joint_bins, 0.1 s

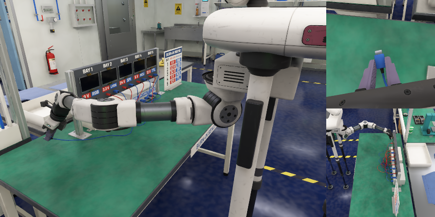R joints -45 92 100 68 -72 -60 -52, 968 171 49, 48 18 -86, 37 -93 1, 19. Torso joints 606. Base. Camera 31 695 587, 48 -78 -39, -85 -52 -1

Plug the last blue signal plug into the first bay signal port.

116 133 129 150 129 128 121 23 128 128 128 128
